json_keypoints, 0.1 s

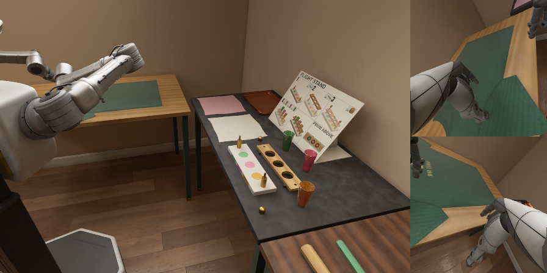R 562 56 97, 0 0 -100, 95 -31 0, 74, tips 9 -10 133, 17 112 134, 7 47 81, -11 43 72. L 621 258 97, 0 0 -100, -95 30 0, 49, tips 11 -6 134, 16 -96 136, 7 -47 80, -11 -43 71. Base. Camera -453 -840 670, 81 22 -54, 26 -96 0
{"right": {"points": [562.3, 56.7, 216.7, 517.8, 70.8, 96.7, 606.8, 42.1, 96.8], "thumb": [8.7, -10.1, 133.0], "index": [16.8, 112.3, 133.9], "middle": [6.5, 46.9, 80.5], "ring": [-10.9, 43.3, 71.6]}, "left": {"points": [620.8, 258.3, 216.5, 588.2, 268.5, 96.4, 654.2, 247.4, 96.7], "thumb": [11.3, -6.0, 134.1], "index": [15.9, -96.0, 135.5], "middle": [6.5, -47.1, 79.9], "ring": [-11.0, -43.4, 71.4]}, "base": [0.0, 0.0, 0.000]}

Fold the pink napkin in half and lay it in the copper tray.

{"right": {"points": [561.8, 56.2, 217.0, 517.2, 70.4, 97.0, 606.5, 41.7, 97.1], "thumb": [8.8, -9.9, 133.1], "middle": [6.5, 46.9, 80.4], "ring": [-10.3, 42.9, 71.7]}, "left": {"points": [620.0, 257.8, 217.1, 587.7, 268.1, 97.0, 653.3, 247.2, 97.3], "thumb": [11.6, -6.1, 134.2], "index": [16.4, -95.7, 134.9], "middle": [7.0, -47.0, 80.1], "ring": [-10.5, -43.3, 71.5]}, "base": [44.3, -6.7, -0.072]}
